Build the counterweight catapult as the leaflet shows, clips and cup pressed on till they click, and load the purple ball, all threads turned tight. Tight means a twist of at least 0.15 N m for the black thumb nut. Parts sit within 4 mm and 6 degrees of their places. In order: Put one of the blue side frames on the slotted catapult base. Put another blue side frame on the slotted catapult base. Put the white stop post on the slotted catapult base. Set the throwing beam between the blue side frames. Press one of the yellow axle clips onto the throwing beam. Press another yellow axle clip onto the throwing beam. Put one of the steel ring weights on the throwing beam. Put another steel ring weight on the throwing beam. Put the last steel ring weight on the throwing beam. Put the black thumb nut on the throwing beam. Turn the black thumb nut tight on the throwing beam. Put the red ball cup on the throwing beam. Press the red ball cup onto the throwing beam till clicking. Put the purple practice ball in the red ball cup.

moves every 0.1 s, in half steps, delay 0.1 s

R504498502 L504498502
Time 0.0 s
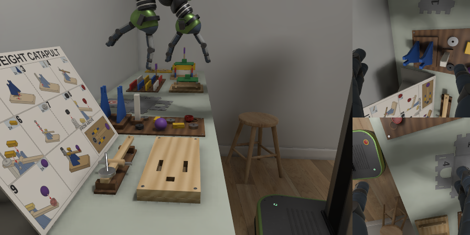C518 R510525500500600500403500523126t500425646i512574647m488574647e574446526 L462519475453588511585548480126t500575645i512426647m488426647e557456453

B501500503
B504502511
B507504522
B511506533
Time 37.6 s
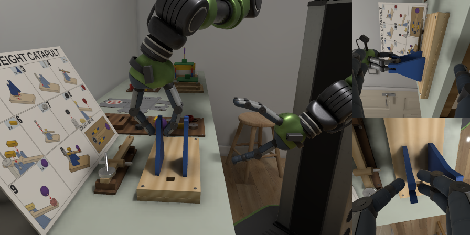C518 R491546382511599499599489493018t500482646i512517647m488517647e546479456 L538558400400504506504600500126t500575645i512426647m488426647e660485408

R484408558500506500500
R475430591500510500500
R466462618500512500500
R462486632500514500500
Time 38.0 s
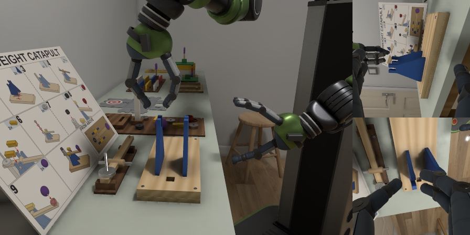C518 R489533390511599498599489489028t500477646i512522647m488522647e548483463 L538558400400504507504600500126t500575645i512426647m488426647e660485408

R461502640500514500500
R461508640501514498500
R461508640501514498500
R459508639502516501500
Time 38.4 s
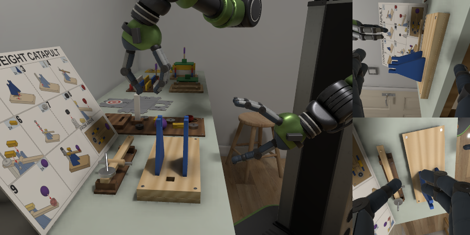C518 R482533412512599497598488482028t500477646i512522647m488522647e551486475 L538558400400504506504600500126t500575645i512426647m488426647e660485408

R459508639502516501500
R462510638502516501500
R462510638500514500500
R461510640500514500500
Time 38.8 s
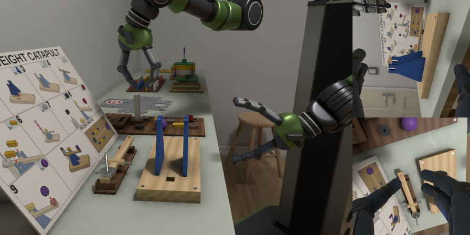C518 R475534433512599496596488474028t500477646i512522647m488522647e554488483 L538558400400504506504600500126t500575645i512426647m488426647e660485408

R459508639502514501500
R462514632502514501500
R469528611501512503500
R479540582
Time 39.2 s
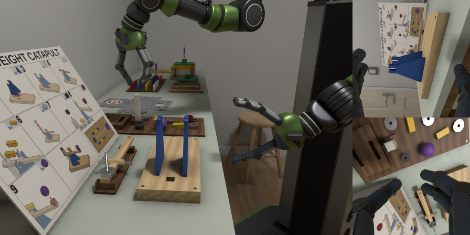C518 R468536454511599496593488467028t500477646i512522647m488522647e556489487 L538558400400504506504600500126t500575645i512426647m488426647e660485408

R489546552502506501500
R496538524
R499526508
hold
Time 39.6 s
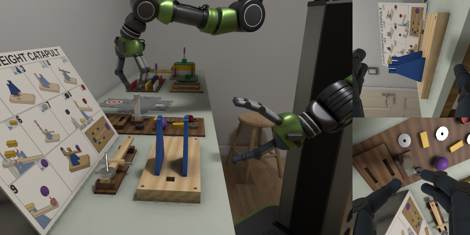C518 R466543463511599495592488463028t500477646i512522647m488522647e557489489 L538558400400504506504600500126t500575645i512426647m488426647e660485408

hold
hold
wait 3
R504498502
hold
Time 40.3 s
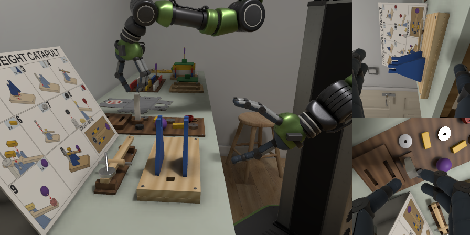C518 R466544463511599496592488463028t500477646i512522647m488522647e557489488 L538558400400504506504600500126t500575645i512426647m488426647e660485408

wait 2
R504512502499500502500
R506526502
R506542502
R504546502
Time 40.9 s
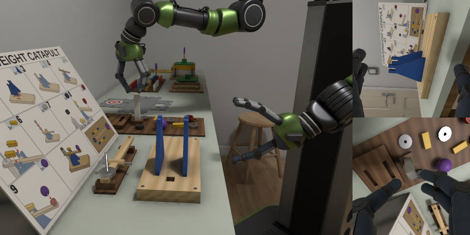C518 R466546463510599496592489463028t500477646i512522647m488522647e558489489 L538558400400504506504600500126t500575645i512426647m488426647e660485408

R504544502
R502536501
R503522499
hold
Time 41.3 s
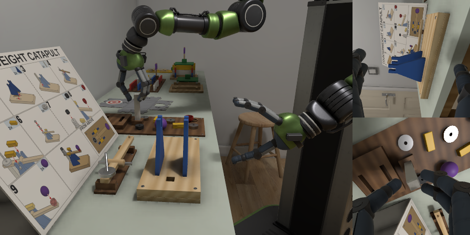C518 R466553463510599496592489463028t500477646i512522647m488522647e558489489 L538558400400504506504600500126t500575645i512426647m488426647e660485408

hold
R502500501t500505500i500496500m500496500
Rt500506500i500495500m500495500
Rt500506500i500495500m500495500
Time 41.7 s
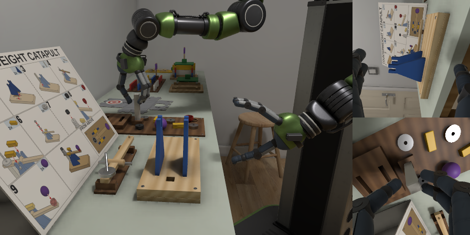C518 R466554463510599496592489463024t500479646i512520647m488520647e558489489 L538558400400504506504600500126t500575645i512426647m488426647e660485408

Rt500506500i500495500m500495500
Rt500506500i500495500m500495500
Rt500506500i500495500m500495500
Ri500498500m500495500
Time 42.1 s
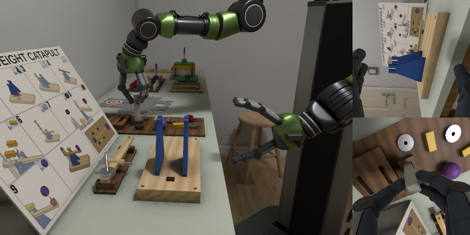C518 R466554463510599496592489463012t500486646i512515647m488514647e558489489 L538558400400504506504600500126t500575645i512426647m488426647e660485408

Rt500500499i500500499m500495500
Rt500500499m500495500
Rm500494500
Rm500497500
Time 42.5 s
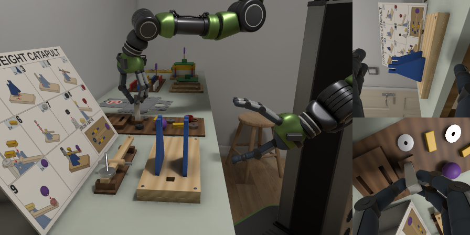C518 R466554463510599496592489463009t500486646i512516647m488509647e558489489 L538558400400504506504600500126t500575645i512426647m488426647e660485408

Rt500509496i500493498m500495497
Rt500516492i500487495m500491494
Rt500520489i500483493m500487492
Rt500518491i500482493m500490495
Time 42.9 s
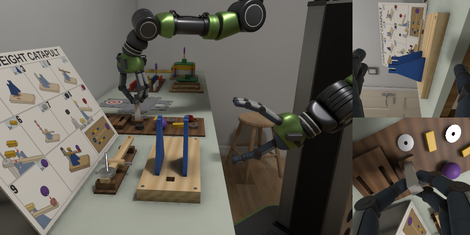C518 R466554463510599496592489463001t500490644i512516646m488502644e558489489 L538558400400504506504600500126t500575645i512426647m488426647e660485408

Rt500514493i500483493m500496498
Rt500510496i500485494m500501501
Ri500484494
hold
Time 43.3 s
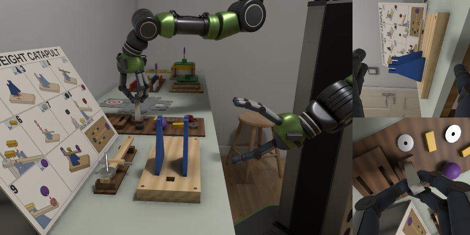C518 R466554463510599496592489463000t500491643i512516647m488500643e558489489 L538558400400504506504600500126t500575645i512426647m488426647e660485408

hold
R502478501
R503454499
R506424492
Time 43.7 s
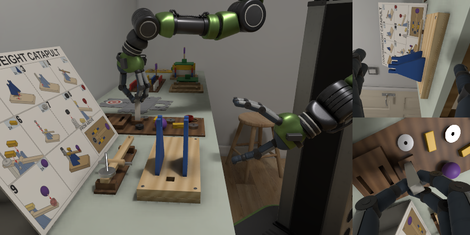C518 R466552463510599496592489463000t500491644i512516647m488500643e558489489 L538558400400504506504600500126t500575645i512426647m488426647e660485408

R510406476
R521408444
R531420411i500483493m500501501
R539436386t500512494i500482492m500500501
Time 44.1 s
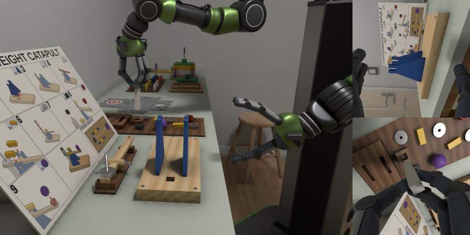C518 R469538456510599496592489463000t500491644i512516647m488500643e558489488 L538558400400504506504600500126t500575645i512426647m488426647e660485408

R543446373t500511496i500483493m500501501
R544452369t500512495i500481492m500499500
R545452367t500510496i500483493m500501501
R545452367t500511495i500482492m500501500
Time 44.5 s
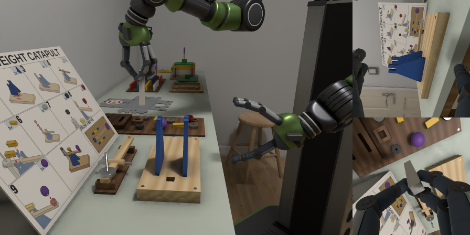C518 R475530436510599496592489463000t500491644i512516647m488501644e554488483 L538558400400504506504600500126t500575645i512426647m488426647e660485408

R545454367t500513494i500480492m500499500
R545454367t500510496i500483493m500501501
R545454367
R545456367
